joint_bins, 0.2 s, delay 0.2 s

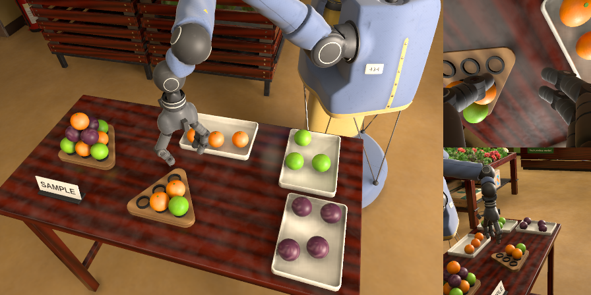R joints 6 134 -19 98 -71 41 -21, 494 -800 111, 2 -1 -100, -45 89 -2, 68, tips 0 -46 177, 15 45 178, -15 44 178. Torso joints 338. Base. Camera 1162 -739 833, -68 5 -73, 13 99 -6

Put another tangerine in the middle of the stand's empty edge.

148 133 114 143 126 128 119 115 128 128 128 128 128 128 128 128 128 128 128 128 128
